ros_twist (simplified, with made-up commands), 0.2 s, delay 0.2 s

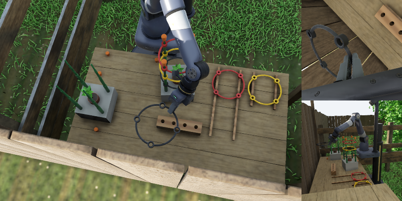R 568 180 1013, 50 -35 -79, -65 46 -61, 7. Base. Camera 898 245 2087, -31 -14 -94, -20 98 -8

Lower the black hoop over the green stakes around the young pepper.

twist: {linear: {x: -0.041, y: -0.205, z: 0.119}, angular: {x: -0.03, y: 0.02, z: -0.34}}
gripper: {position: 0.000}
cmd_vel: {linear: {x: 0.000, y: 0.000}, angular: {z: 0.00}}
